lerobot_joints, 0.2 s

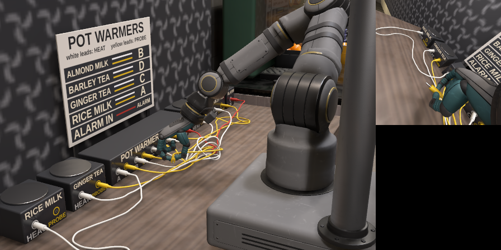R joints 95 54 69 130 -45 19 -24, 399 -81 894, -6 9 -99, 89 45 -1, 0, tips 15 29 90, 16 46 92, 5 37 53. Torso joints 592. Base. Camera -145 816 1358, 46 -83 -33, -88 -48 -2
{"j1.pos": 95.3, "j2.pos": 53.8, "j3.pos": 69.3, "j4.pos": 130.1, "j5.pos": -45.4, "j6.pos": 18.9, "j7.pos": -24.5, "grip.pos": 0, "thumb_x.pos": 15.0, "thumb_y.pos": 29.0, "thumb_z.pos": 89.8, "index_x.pos": 16.1, "index_y.pos": 45.6, "index_z.pos": 91.7, "middle_x.pos": 5.5, "middle_y.pos": 37.3, "middle_z.pos": 52.7, "t1.pos": 592.3, "forward.pos": 0.0, "left.pos": 0.0, "turn_left.pos": 0.0}

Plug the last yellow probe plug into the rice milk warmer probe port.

{"j1.pos": 72.4, "j2.pos": 33.2, "j3.pos": 54.7, "j4.pos": 135.0, "j5.pos": -37.9, "j6.pos": -1.4, "j7.pos": -1.9, "grip.pos": 0, "thumb_x.pos": 16.8, "thumb_y.pos": 44.2, "thumb_z.pos": 80.9, "index_x.pos": 18.5, "index_y.pos": 29.9, "index_z.pos": 80.7, "middle_x.pos": 5.5, "middle_y.pos": 37.6, "middle_z.pos": 53.3, "t1.pos": 592.2, "forward.pos": 0.0, "left.pos": 0.0, "turn_left.pos": 0.0}
